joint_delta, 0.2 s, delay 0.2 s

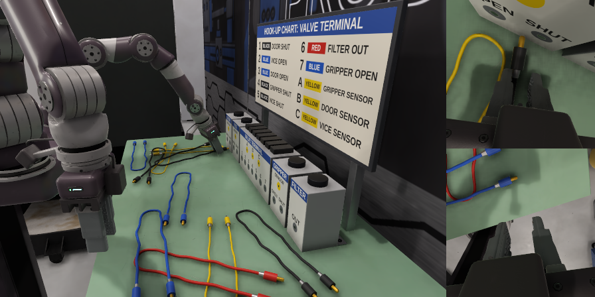R joints 52 8 17 120 0 35 -42, 250 -432 164, 0 0 -100, -18 -98 0, 30. L joints 8 46 26 75 -21 8 26, 600 274 17, 41 11 -90, 24 -97 0, 22. Torso joints 733. Base. Camera 345 -841 448, 23 91 -35, 97 -25 -1

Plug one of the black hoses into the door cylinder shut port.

R496503500497498501505500 L505549447478564523430502 B500500500
